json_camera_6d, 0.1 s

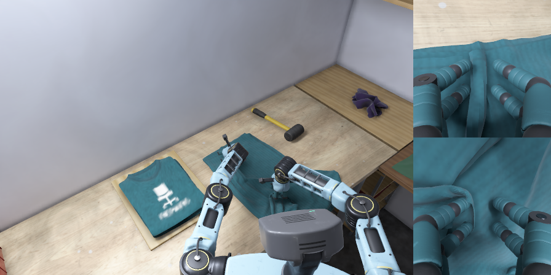R 308 232 1368, 4 53 85, -5 -84 53, 26, tips 18 -21 131, 19 21 131, -19 21 131, -19 -21 131. L 104 72 1531, -12 4 99, 89 -44 13, 24, tips 19 20 131, 19 -20 131, -19 -23 131, -19 20 131. Base. Camera 2049, -5 -71 -71
{"right": {"position": [0.308, 0.232, 1.368], "rotation": [-0.998, 0.062, 0.011, -0.047, -0.844, 0.534], "gripper": 0.026, "thumb": [0.018, -0.021, 0.131], "index": [0.019, 0.021, 0.131], "middle": [-0.019, 0.021, 0.131], "ring": [-0.019, -0.021, 0.131]}, "left": {"position": [0.104, 0.072, 1.531], "rotation": [-0.443, -0.896, -0.020, 0.888, -0.442, 0.127], "gripper": 0.024, "thumb": [0.019, 0.020, 0.131], "index": [0.019, -0.020, 0.131], "middle": [-0.019, -0.023, 0.131], "ring": [-0.019, 0.020, 0.131]}, "base": [0.000, 0.000, 0.000]}

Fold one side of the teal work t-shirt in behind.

{"right": {"position": [0.311, 0.223, 1.359], "rotation": [-0.998, 0.065, 0.013, -0.049, -0.851, 0.523], "gripper": 0.028, "thumb": [0.018, -0.022, 0.131], "index": [0.019, 0.021, 0.131], "middle": [-0.019, 0.022, 0.131], "ring": [-0.019, -0.022, 0.131]}, "left": {"position": [0.107, 0.067, 1.523], "rotation": [-0.441, -0.897, -0.022, 0.890, -0.440, 0.117], "gripper": 0.025, "thumb": [0.019, 0.021, 0.131], "index": [0.019, -0.021, 0.131], "middle": [-0.019, -0.021, 0.131], "ring": [-0.019, 0.020, 0.131]}, "base": [0.000, 0.000, 0.000]}
